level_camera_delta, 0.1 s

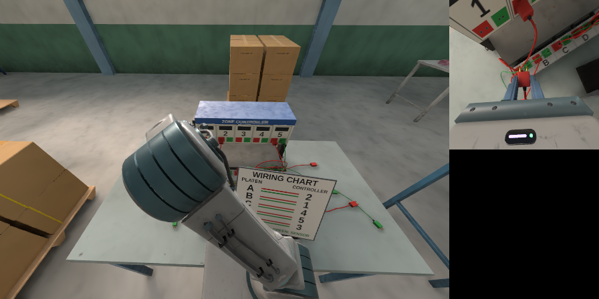R -105 530 486, 18 92 34, 87 1 -50, 24. Base. Camera 766, 0 70 71, 100 0 0

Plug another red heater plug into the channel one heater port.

R493496535513467495476 B500500500
